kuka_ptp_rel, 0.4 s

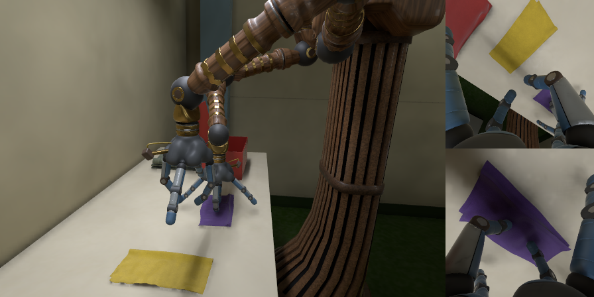R joints -15 78 -118 79 82 -61 10, 474 272 25, 0 0 -100, 0 100 0, 52, tips 0 -36 179, 146 0 158, 0 36 179, -143 0 160. L joints 81 104 -123 108 -85 55 18, 521 588 199, 0 0 -100, 100 -7 0, 31, tips 0 25 179, 146 0 157, 0 -25 179, -146 0 158. Torso joints 453. Base. Camera 373 1265 534, 8 -96 -27, -100 -9 2

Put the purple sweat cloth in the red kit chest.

R: PTP_REL {A1 -0.28, A2 -0.81, A3 -0.06, A4 -0.99, A5 -0.35, A6 0.28, A7 -0.38}
R: GRIP(52.1)
L: PTP_REL {A1 -0.03, A2 -0.03, A3 0.00, A4 -0.08, A5 0.04, A6 0.03, A7 -0.06}
